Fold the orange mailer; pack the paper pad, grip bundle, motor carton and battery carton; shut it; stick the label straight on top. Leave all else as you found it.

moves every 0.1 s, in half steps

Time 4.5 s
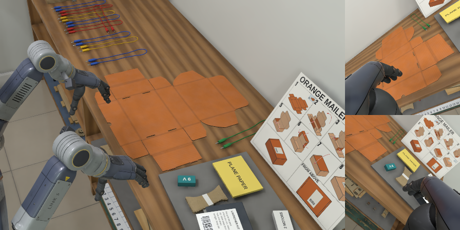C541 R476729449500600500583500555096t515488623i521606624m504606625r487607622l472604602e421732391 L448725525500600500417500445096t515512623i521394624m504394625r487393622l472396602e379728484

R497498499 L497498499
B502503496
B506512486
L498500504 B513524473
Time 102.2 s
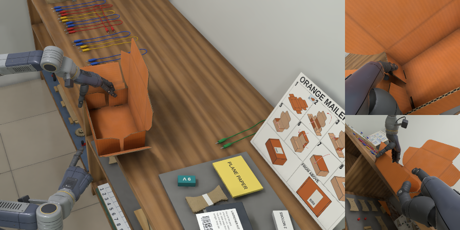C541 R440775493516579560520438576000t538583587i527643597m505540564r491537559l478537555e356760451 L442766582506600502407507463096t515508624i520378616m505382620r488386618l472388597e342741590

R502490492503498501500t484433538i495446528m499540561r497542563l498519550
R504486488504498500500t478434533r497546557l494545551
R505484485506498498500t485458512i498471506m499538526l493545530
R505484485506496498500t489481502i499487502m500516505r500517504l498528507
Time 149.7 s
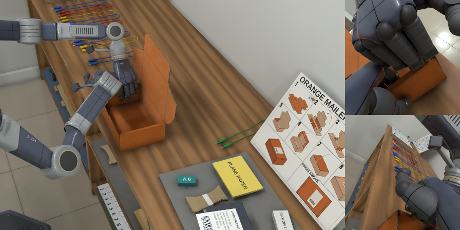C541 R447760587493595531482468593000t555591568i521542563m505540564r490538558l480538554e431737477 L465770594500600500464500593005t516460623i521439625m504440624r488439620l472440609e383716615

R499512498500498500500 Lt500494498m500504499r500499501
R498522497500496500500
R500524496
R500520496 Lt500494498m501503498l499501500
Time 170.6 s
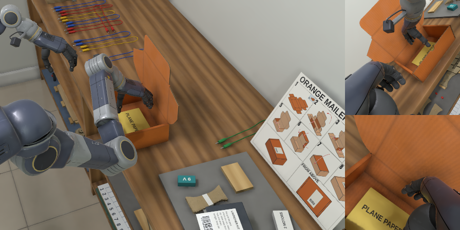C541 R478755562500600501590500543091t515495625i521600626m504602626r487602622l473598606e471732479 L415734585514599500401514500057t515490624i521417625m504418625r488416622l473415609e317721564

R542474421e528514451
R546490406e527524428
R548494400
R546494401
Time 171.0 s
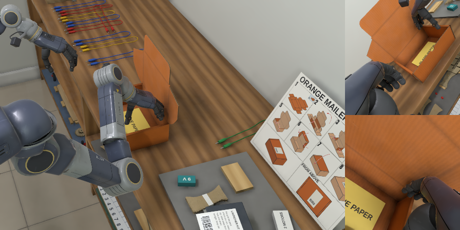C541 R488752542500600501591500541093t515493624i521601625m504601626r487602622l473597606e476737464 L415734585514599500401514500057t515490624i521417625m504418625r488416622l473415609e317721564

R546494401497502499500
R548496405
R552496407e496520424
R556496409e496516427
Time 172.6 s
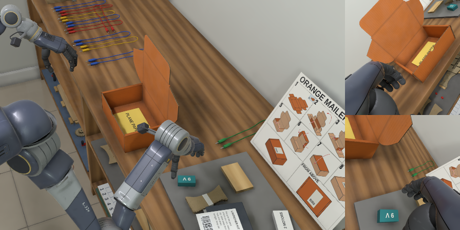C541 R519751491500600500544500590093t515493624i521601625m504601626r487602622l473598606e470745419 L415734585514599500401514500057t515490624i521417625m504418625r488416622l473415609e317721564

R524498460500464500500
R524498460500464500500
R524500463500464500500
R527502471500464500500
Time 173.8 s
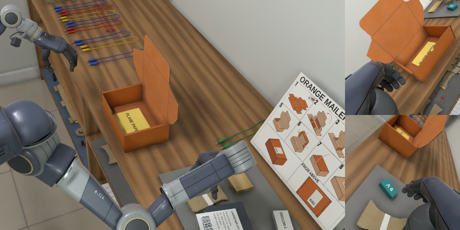C541 R537754476500600500463500593093t515493624i521601625m504601626r487602622l473598606e487727417 L415734585514599500401514500057t515490624i521417625m504418625r488416622l473415609e317721564

R515540490500480500500
R506530494500488500500
hold
hold
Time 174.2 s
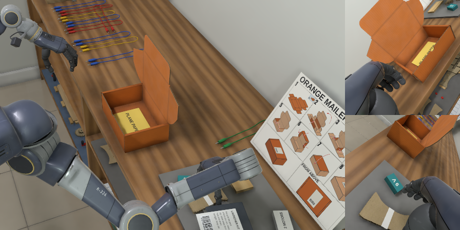C541 R539759475499600500457499590093t515493624i521601625m504601626r487602622l473598606e488726419 L415734585514599500401514500057t515490624i521417625m504418625r488416622l473415609e317721564

hold
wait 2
R498498501 L496500500
hold
hold
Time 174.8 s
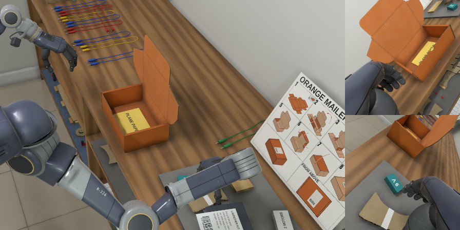C541 R539759476500600500457500590093t515493624i521601625m504601626r487602622l473598606e488726419 L415734585514599500401514500057t515490624i521417625m504418625r488416622l473415609e317721563

hold
R495536496t500507500i500492500m500492500r500493500l499494503
R494570494500502500500t500511500i500488500m500489500r500489500
R495568496t500510500i500489500m500489500r500489500
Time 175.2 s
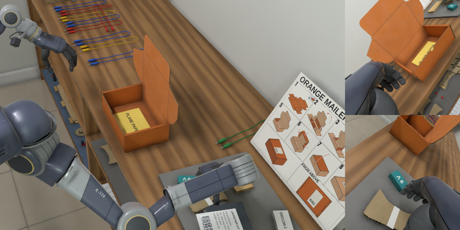C541 R538767475499600500457500590080t515499625i521593626m504595626r487596622l472593608e486729420 L414734585514599500401514500057t515490624i521417625m504418625r488416622l473415609e317721563

R496546498t500507500i500497500m500495500r500496500l500497501
R497522499t500503500i500497500m500496500r500496500e498502497
Rt500502500i500499500m500499500
Rt501516500i500491500m500496500
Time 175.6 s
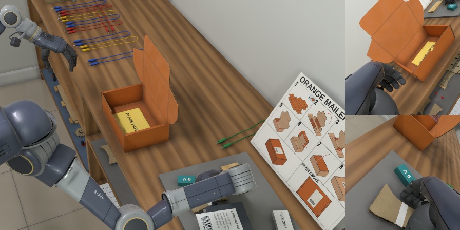C541 R538773475500600500458500591069t515505625i521588626m504589625r487589622l473588610e485730419 L414734585514599500401514500057t515490624i521417625m504418625r488416622l473415609e317721563

Rt502530496i500485499m500492499
Rt502534495i500483499m500490499
Rt501524496i500491499
Rt499481501i500511500m500505501
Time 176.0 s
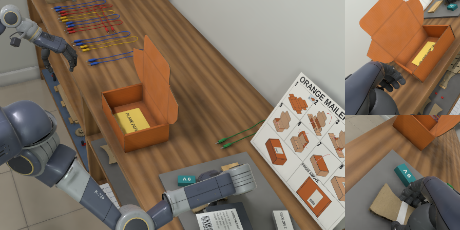C541 R538773475500600500458500591040t515524624i521577625m504580624r487588622l473588610e485730419 L415734585514599500401514500057t515490624i521417625m504418625r488416622l473415609e317721564

Rt500477500i500513500m500508501
Rt500474500i500513500
Rt500478499i500504500m500502500
R499500498t500494499i500498500m500502500
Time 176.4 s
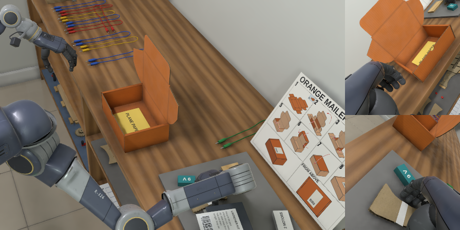C541 R538773475500600500458500591074t515500624i521591625m504587625r487588622l473588610e485730419 L414734585514599500401514500057t515490624i521417625m504418625r488416622l473415609e317721564

Rt500505500
Rt500509501
Ri500499500m499501501
hold
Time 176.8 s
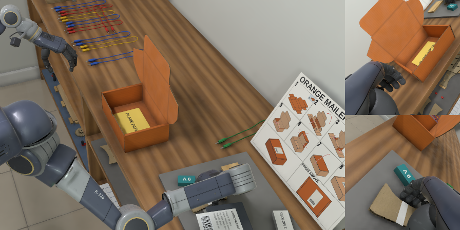C541 R538773475499600500458499591068t515504624i521588625m504587625r487588622l473588609e485730419 L414734585514599500401514500057t515490624i521417625m504418625r488416622l473415609e317721564

Rt500502500
hold
R497500499499500498500m500502500 L498500501
hold
hold
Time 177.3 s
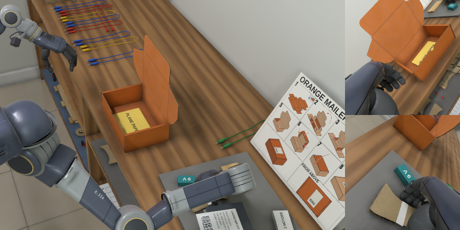C541 R538773475500600500458500591066t515506624i521587625m504587625r487588622l473588609e485730419 L414734586514599500401514500057t515490624i521417625m504418625r488416622l473415609e317721564

R497500499t500502500i500498500m500500501r500499500l500501500
Rt500510500i500490500m500490500r500490500l500493500
Rt500512500i500488500m500488500r500488500l500490500
Rt500512500i500488500m500488500r500488500l500490499
Rt500510500i500488500m500488500r500488500l499491499
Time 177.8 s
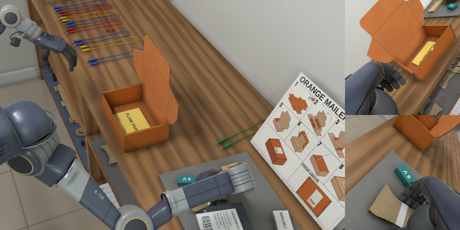C541 R538773476500600500458500591044t515517624i521576625m504577625r487577622l473579609e485730419 L414734586514599500401514500057t515490624i521417625m504418625r488416622l473415609e317721563

Rt500509500i500488500m500488500r500487500l500489500
Rt500497500i500500499m500487500r500500499l500488500
Rt499505499i500497499m500500499r500498499l500496500
Rt499514497i500496498m500501498r500497499
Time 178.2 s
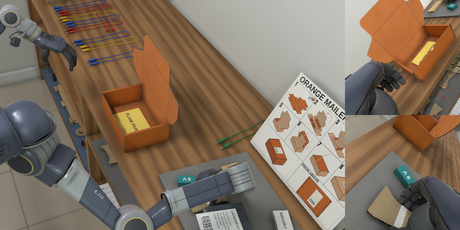C541 R537773476500600500457500591041t516515625i521572625m504570627r487572622l473566609e485730419 L414734586514599500401514500057t515490624i521417625m504418625r488416622l473415609e317721563

Rt500522496i500492499m501501498r500498500l500503500
Rt501519496i500491498m501498499r501497499
Rt501519496i500490498m500495499l500499500
Ri499489498m500495499l500499500
Rr500497499
hold
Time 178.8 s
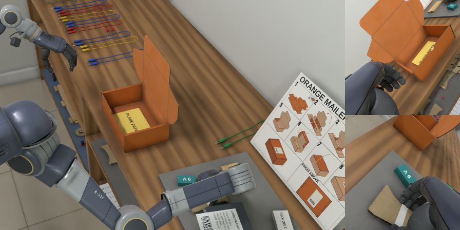C541 R538773475500600500458500591039t515519624i521572625m504572625r488572621l473568609e485730419 L414734586514599500401514500057t515490624i521417625m504418625r488416622l473415609e317721563

hold
R499488498
R499470498
R497454499t500514497i500491498m500497499r500498500
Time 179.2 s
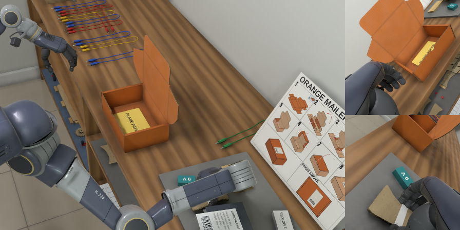C541 R538769475500600500458500591039t516519624i520573625m504572625r487572621l473568609e486730419 L415734586514599500401514500057t515490624i521417625m504418625r488416622l473415609e317721563

R497444499t500512498i500492499
R497436499
R498434501
R492450505500510500500
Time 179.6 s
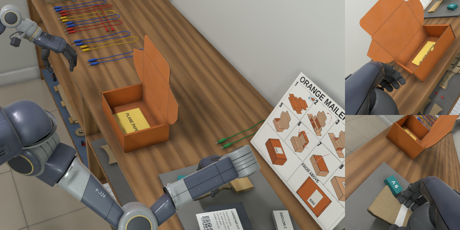C541 R538756475500600500458500591039t516518624i521573626m504572625r487572622l473568609e488726418 L414734586514599500401514500057t515490624i521417625m504418625r488416622l473415609e317721563

R480474510500524500500
R473488513500534500500e474528481
R470490512500536500500t500513498i500491498e471528481
R473490513500534500500t500515497 L497498499
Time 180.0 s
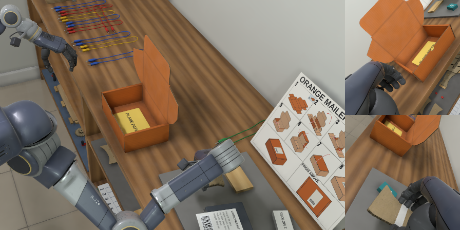C541 R532753478500600499482501598039t516518624i521572626m504572625r487572622l473568609e483731415 L414734586514599500401514500057t515490624i521417625m504418625r488416622l473415609e317721564

R474490515503534501500t500517497i500490498
R473490513503534501500t500518496i500489497m500496499
R471490514500534500500i500489498r500497499
R472490516500536500500
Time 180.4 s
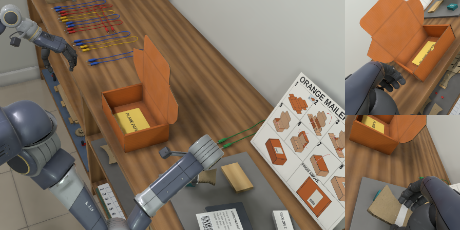C541 R526751482500600500508500600039t515519624i521572625m504572625r487572621l473568609e477737414 L414734586514599500401514500057t515490624i521417625m504418625r488416622l473415609e317721564

R473492517500534500500
R474496522500534500500
R473500529500534500500
R473500536500534500500
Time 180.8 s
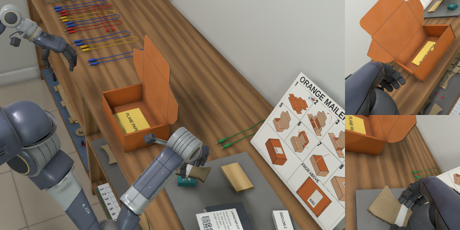C541 R521750488500600500534500594039t515519624i521572626m504572625r487572621l473568609e472742416 L414734586514599500401514500057t515490624i521417625m504418625r488416622l473415609e317721564

R474500538500534500500
R474500538500534500500e495510518
R473500536500534500500e497506518
R475500535500534500500
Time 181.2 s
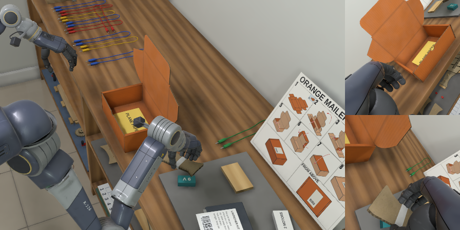C541 R516751496500600500557500582039t515519624i521572626m504572625r487572621l473568609e470745420 L414734586514599500401514500057t515490624i521417625m504418625r488416622l473415609e317721564

R473502536500536500500
R473500536500536500500
R473500536500534500500
R475500535500534500500
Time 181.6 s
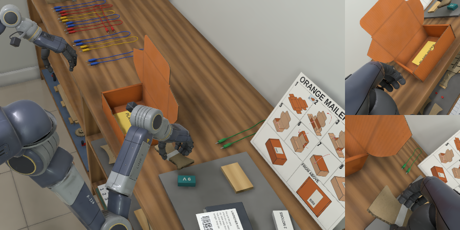C541 R510751504500600500577500564039t515519624i521572626m504572625r487572621l473568609e470746427 L414734586514599500401514500057t515490624i521417625m504418625r488416622l473415609e317721563

R475500535500534500500
R475500535500534500500
R473502536500534500500
R465500549499524498500e521486551
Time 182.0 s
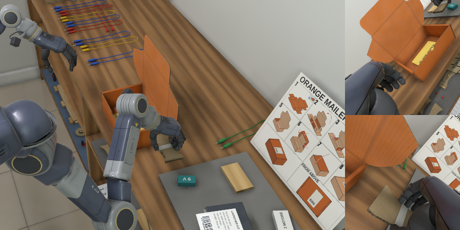C541 R505751513500600500591500543039t515519624i521572626m504572625r487572621l473568609e473746436 L414734586514599500401514500057t515490624i521417625m504418625r488416622l473415609e317721563

R452500566499510498500e522482560
R448502579e517480567
R450502582e512480571
R454502584e509476573
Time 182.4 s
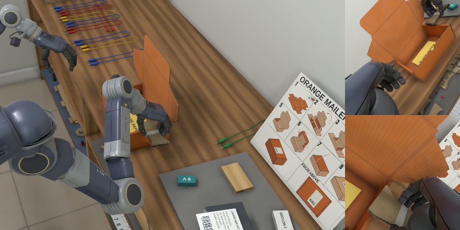C541 R494752530501600499591500541039t515519624i521572626m504572625r487572621l473568609e477741451 L414734586514599500401514500057t515490624i521417625m504418625r488416622l473415609e317721563

R458500586e505472575
R461500587503500501500e499470577
R463500586t500515498i500490498m501497500r500498500
R463510583t500517497i500489497m501496499
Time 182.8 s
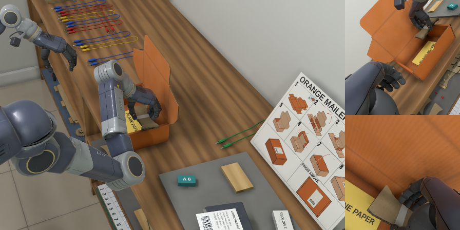C541 R486752550500600499591500541039t515518624i521572626m504572626r487572621l473568609e477735467 L414734586514599500401514500057t515490624i521417625m504418625r488416622l473415609e317721564

R465522579
R467538574m500496499
R468552566t500518497
R479562542
